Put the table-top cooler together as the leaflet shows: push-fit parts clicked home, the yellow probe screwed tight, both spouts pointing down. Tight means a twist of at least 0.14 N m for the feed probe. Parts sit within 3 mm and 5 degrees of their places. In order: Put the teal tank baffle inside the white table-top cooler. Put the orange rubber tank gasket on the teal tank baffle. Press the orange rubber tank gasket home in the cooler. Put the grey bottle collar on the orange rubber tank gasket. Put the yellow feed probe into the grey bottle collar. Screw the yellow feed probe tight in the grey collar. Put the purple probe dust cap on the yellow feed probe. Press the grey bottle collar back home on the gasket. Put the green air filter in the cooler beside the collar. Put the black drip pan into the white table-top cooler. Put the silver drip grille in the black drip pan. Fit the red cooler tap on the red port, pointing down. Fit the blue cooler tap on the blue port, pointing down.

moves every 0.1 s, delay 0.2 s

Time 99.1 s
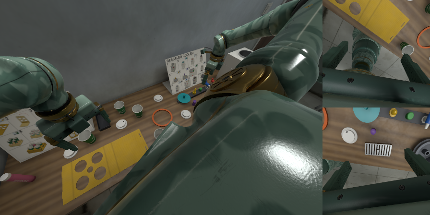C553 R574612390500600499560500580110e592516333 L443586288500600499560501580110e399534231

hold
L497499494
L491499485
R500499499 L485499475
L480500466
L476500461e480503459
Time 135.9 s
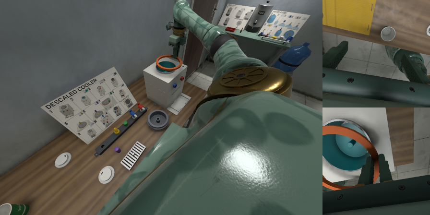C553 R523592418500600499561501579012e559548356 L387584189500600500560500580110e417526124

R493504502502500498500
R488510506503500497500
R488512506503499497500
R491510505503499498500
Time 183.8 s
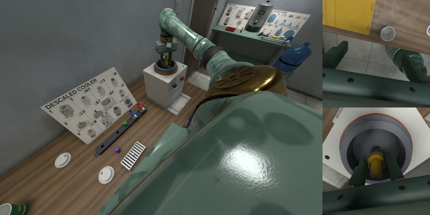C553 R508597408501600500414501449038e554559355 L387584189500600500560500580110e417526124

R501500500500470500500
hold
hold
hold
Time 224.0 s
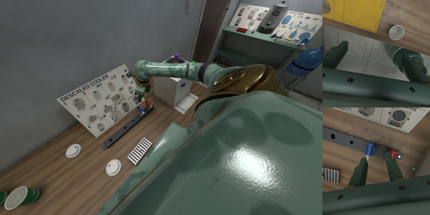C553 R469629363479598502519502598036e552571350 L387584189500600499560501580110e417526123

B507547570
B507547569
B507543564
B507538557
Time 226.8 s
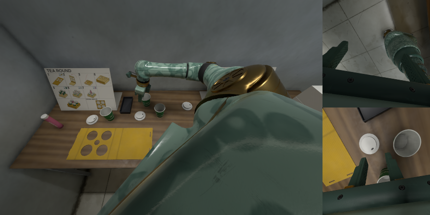C553 R469629363480598502519502598036e552571351 L387585189500600500560500580110e418526124

R491507499500498501500
R482515497501497502500
R472523496501495502500
R465529495501494503500
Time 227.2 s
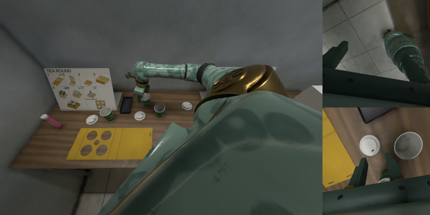C553 R465632362478598502517502599036e549574350 L387585189500600500560500580110e417526124

R461531494501493504500
R461532494502493504500
R465529494502494503500
R470524495502495503500
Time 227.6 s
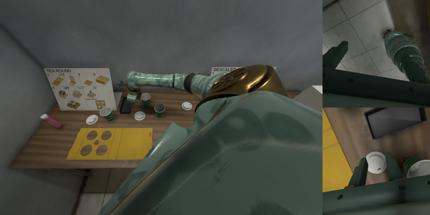C553 R449646360474597500507501600036e534584345 L387584189500600500560500580110e417526124

R478518497501496503500
R485513498501497502500
R492506499
hold
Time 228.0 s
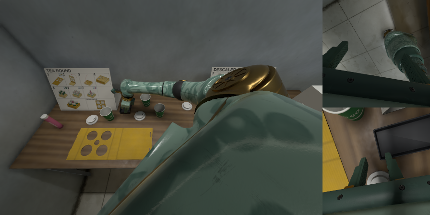C553 R439654358471596500500501600036e524588340 L387585189500600500560500580110e417526124

hold
hold
R497506502
R493513505500499500500
R492517504
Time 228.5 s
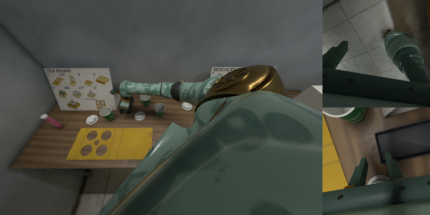C553 R438655359470596500500500600036e522588340 L387584189500600500560500580110e417526124

R493517503
R496515501
R497511500
R498506500
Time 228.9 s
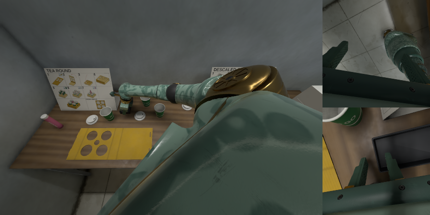C553 R435662360471596499499500600036e516589336 L387585189500600500560500580110e417526124

hold
hold
R501499500500500500463
hold
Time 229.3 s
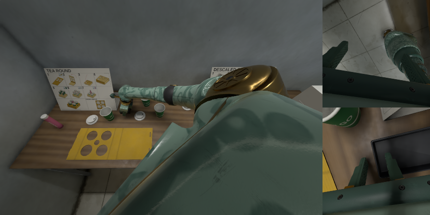C553 R434665360471596500499500600036e515590336 L387585189500600500560500580110e417526124

hold
hold
hold
hold
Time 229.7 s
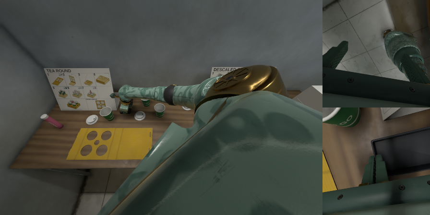C553 R434665360471596500499500600002e515590336 L387585189500600500560500580110e417526124

R501490499
R503479499
R508470497
R515464493
R520459491500500501500
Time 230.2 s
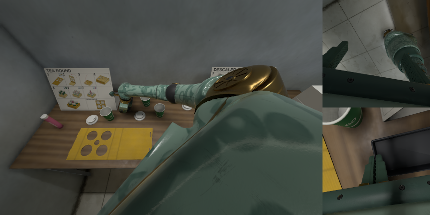C553 R436657359470596500499500600002e520588339 L387585189500600500560500580110e417526124

R522456490499501501500
R522454490499502500500
R522455489500502500500
R522454488500502501500
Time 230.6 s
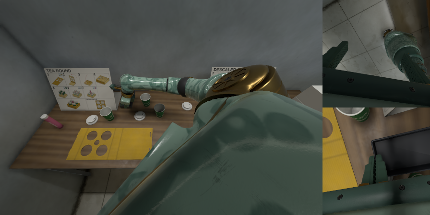C553 R445638356469595501501499600002e534583345 L387584189500600500560500580110e417526124

R523455488499503501500
R522454489499504501500
R522454489500504501500
R521454489500506501500
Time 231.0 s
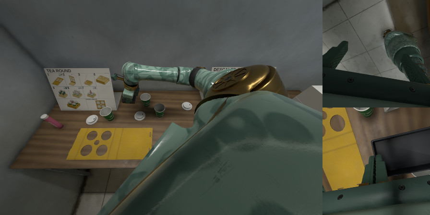C553 R454618351467594503506499600002e545574351 L387585189500600500560500580110e417526124

R521454489500508502500
R521454490500509502500
R521456491500510502500
R519461493500510502500
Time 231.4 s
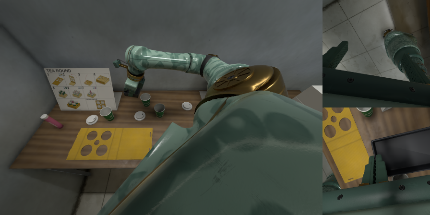C553 R464599347465593507518499598002e553562355 L387585189500600500560500580110e417526124

R516468495500510502500
R512476496500508501500
R508483498500505501500
R504490499500503501500
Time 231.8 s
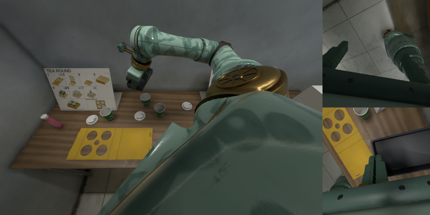C553 R471585344464592513532499595002e558553356 L387585189500600500560500580110e417526124

hold
hold
hold
B499499498
B495495491
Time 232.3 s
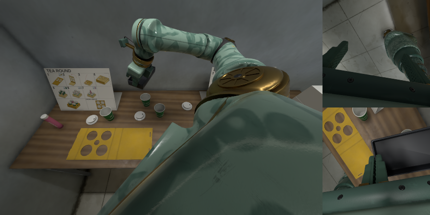C553 R472582344464592514534500594002e559551356 L387585189500600500560500580110e417526124

B490489481
B485483470
B480478461
B475475454
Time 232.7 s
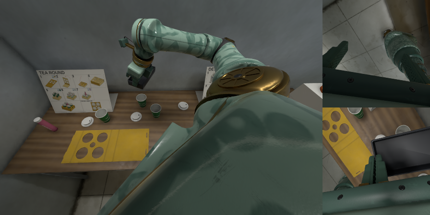C553 R472582344464592514534499594002e559551356 L387585190500600500560500580110e418526124

B471471447
R502499499 B469468442
B467467439
B467467438
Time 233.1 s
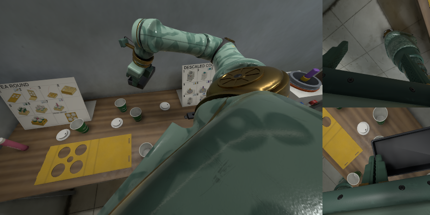C553 R472582344464592514534500594002e559551356 L387585189500600500560500580110e417526124

B468467440
B469468442
B471471447
B475474454
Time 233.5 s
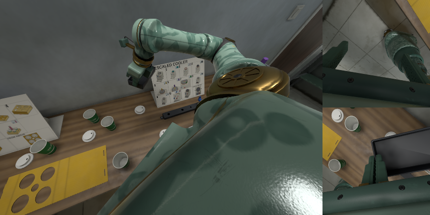C553 R472583344464592513534500594002e559551356 L387585189500600500560500580110e417526124

B480478461
B485484471
B490489481
B495494491
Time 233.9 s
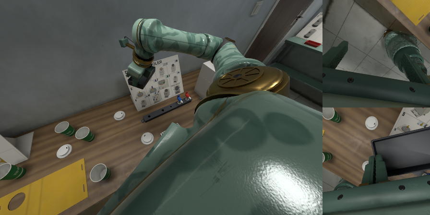C553 R472583344463592513534500594002e559551355 L386584189500600500560501580110e417526124

B498496493
B498491487
B496482476
R503500503500500500500 B495475466
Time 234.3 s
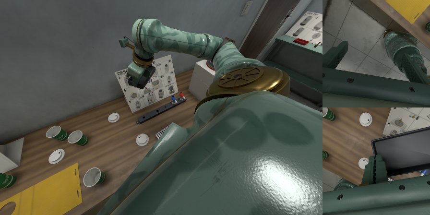C553 R472582344464592514534499594002e560551357 L387585190500600500560500580110e418526125

B493468457
B491463449
B490459443
B489456439
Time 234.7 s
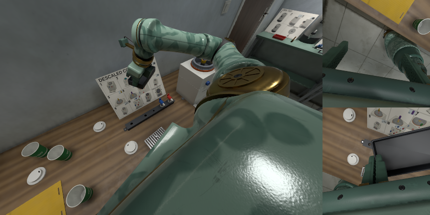C553 R472583344464592514534499594002e559551356 L387585189500600500560500580110e418526124

B488453437
B488453437
B489456439
R500499498 B489459443
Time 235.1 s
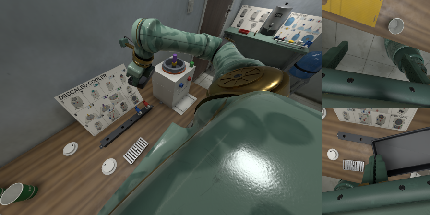C553 R472583344464592514534500594002e559551355 L387584189500600500560500580110e417526123

B491463450
B493468457
B494475466
B496483477
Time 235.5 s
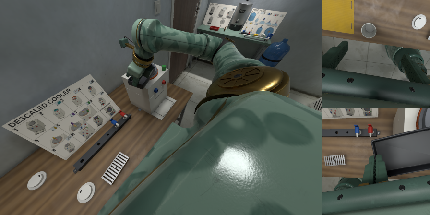C553 R472583344464592514534500594002e558551356 L387584189500600500560501580110e417526124

B498491488
hold
hold
hold
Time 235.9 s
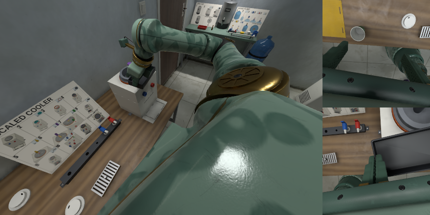C553 R472583344464592514534499594002e559551356 L387584189500600500560500580110e417526124

hold
hold
hold
R501501500
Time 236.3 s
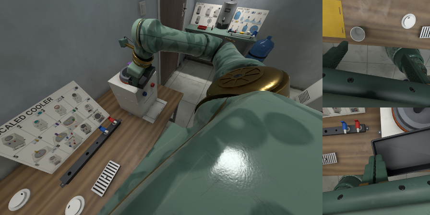C553 R472583344464592514534499594002e559551356 L387584189500600500560500580110e417526124

R505508503500501500500
R510516507500502500500
R519524512501503501500
R527529515501504501500
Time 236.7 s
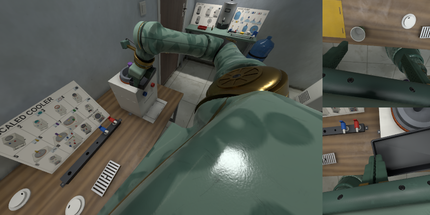C553 R474586346464592514536500593002e562551355 L387585189500600500560500580110e417526124

R532533513501504501500
R532536511501503501500
R528541508501503501500
R523544506500503501500
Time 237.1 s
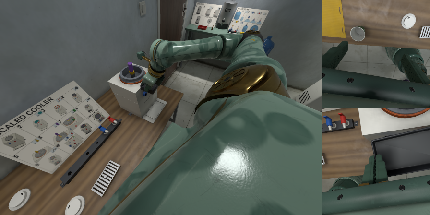C553 R486601351464592517541500591002e578540349 L387584189500600500560500580110e417526124

R517547503500503500500
R510549501500502500500
R502550500500502500500
R495550500501502501500
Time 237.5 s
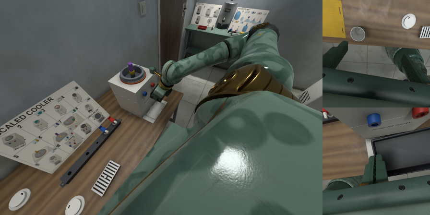C553 R493622353463591518544500590002e579541348 L387584189500600500560500580110e417526124

R487547499501502501500
R483544499500502500500
R482537499500502500500
R482529500
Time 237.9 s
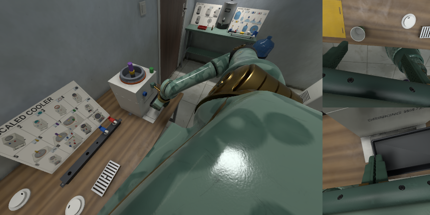C553 R489643353463591519546500589002e573559348 L387584189500600500560500580110e417526124

R485521500
R489514500
R495507500
hold
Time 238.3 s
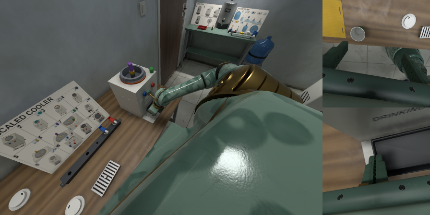C553 R482653353463591519547500588002e568570346 L387584189500600500560500580110e417526124

hold
hold
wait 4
R498503500499501501500
R496507500498501503500
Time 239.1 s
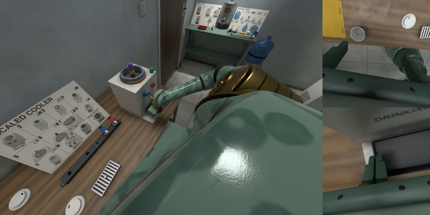C553 R482653353463591519547500588002e567571346 L387585189500600500560500580110e417526124

R497509500498500502500
R499509500
R500508500
R500508500
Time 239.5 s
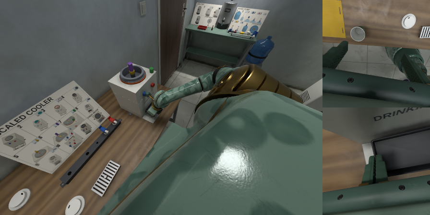C553 R481657353461590517547504588002e566573345 L387584189500600500560500580110e417526124

R500505500
R501502501
R502501502501500500500
R502502502502500499500
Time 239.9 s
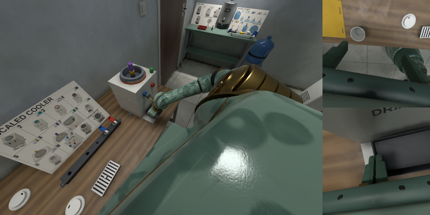C553 R481659353461590517547504588002e566574345 L387585189500600500560500580110e417526124

R501504501503500499500
R500503500503500499500
R502502498
R503501497
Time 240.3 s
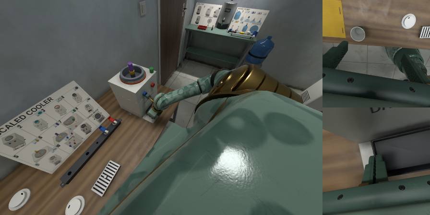C553 R481661353462590520547500588002e566575344 L387585189500600500560500580110e417526124

R502501498499500498500
R500501499498500496500
R499502500497500494500
R499503501497500494500
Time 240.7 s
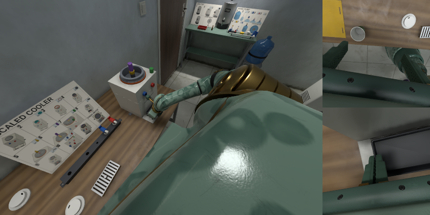C553 R482662352465592519547500588002e565576344 L387584189500600500560500580110e417526124

R499503501498500496500
R499504501
hold
R499503501
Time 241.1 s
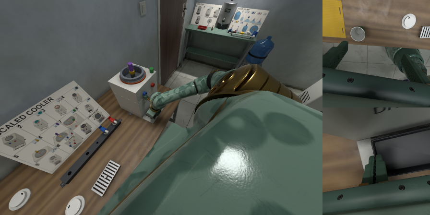C553 R481662353471594516547500588002e562577345 L387585189500600500560500580110e417526124

hold
hold
R499501501
R499500501500500501517
R499499501
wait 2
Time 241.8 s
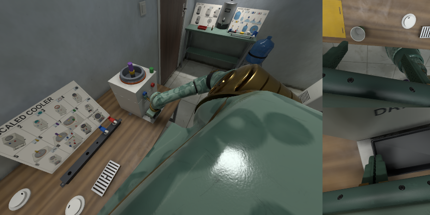C553 R481662353471595515547500588016e562577345 L387585189500600500560500580110e417526124

hold
hold
R504489498
R506479493
R499479478e503492503
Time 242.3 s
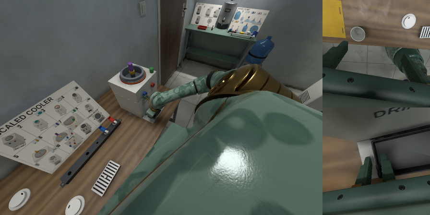C553 R481662353471594516547500588019e563575345 L387584189500600500560500580110e417526124

R489484463500499500503e494504500
R483487454
R481490450500499499500
R481492450500498499500
